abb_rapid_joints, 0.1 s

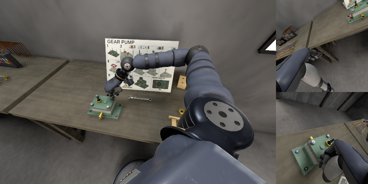R joints 89 64 -99 112 101 -47 -26, 478 -196 961, 0 0 -100, 39 92 0, 0, tips 21 44 80, 17 49 125, 6 43 74, -10 40 66, -22 38 59. L joints 82 101 -68 121 105 -65 -10, 400 396 1095, 0 0 -100, -87 50 0, 96, tips 15 12 123, 21 -106 124, 4 -106 125, -13 -107 122, -28 -104 102. Torso joints 708. Base. Head -42 48. Camera 109 -56 1418, 50 -45 -74, -67 -74 0
T_ROB_R: MoveAbsJ [89.3,63.7,-98.6,111.9,101.5,-47.2,-25.7], vmax, fine, tool0;
T_ROB_R: g_MoveTo 0.0;
T_ROB_R: Set_thumb [21.3,44.1,80.2];
T_ROB_R: Set_index [17.0,48.9,124.9];
T_ROB_R: Set_middle [5.7,43.5,74.4];
T_ROB_R: Set_ring [-10.2,39.9,66.3];
T_ROB_R: Set_little [-22.4,38.4,59.4];
T_ROB_L: MoveAbsJ [82.0,101.1,-67.5,120.6,105.1,-65.0,-9.9], vmax, fine, tool0;
T_ROB_L: g_MoveTo 96.0;
T_ROB_L: Set_thumb [15.1,12.0,123.1];
T_ROB_L: Set_index [21.1,-105.7,124.2];
T_ROB_L: Set_middle [4.0,-106.2,125.3];
T_ROB_L: Set_ring [-12.5,-106.9,121.5];
T_ROB_L: Set_little [-28.1,-104.4,102.2];
Set_torso [708.1];
Set_base [0.0,0.0,0.0];
Set_head [-41.9,48.0];

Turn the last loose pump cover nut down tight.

T_ROB_R: MoveAbsJ [88.8,59.2,-97.9,108.6,101.1,-47.1,-24.3], vmax, fine, tool0;
T_ROB_R: Set_thumb [21.3,44.3,80.3];
T_ROB_R: Set_index [17.0,47.1,124.9];
T_ROB_R: Set_ring [-10.3,39.7,66.2];
T_ROB_R: Set_little [-22.4,38.4,59.7];
T_ROB_L: MoveAbsJ [81.9,100.7,-67.5,120.3,104.8,-65.1,-9.7], vmax, fine, tool0;
